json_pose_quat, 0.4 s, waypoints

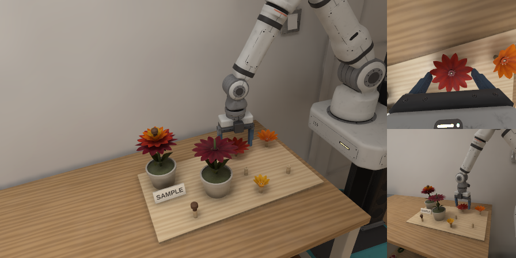R 512 -23 857, 0 1 -100, -99 10 0, 97. Camera 834 745 1449, -19 -83 -53, -96 27 -8
{"arm": {"position": [0.512, -0.023, 0.857], "rotation": [0.002, -0.670, 0.742, 0.001], "gripper": 0.097}}

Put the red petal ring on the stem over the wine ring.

{"arm": {"position": [0.513, -0.023, 0.882], "rotation": [0.002, -0.675, 0.737, 0.001]}}
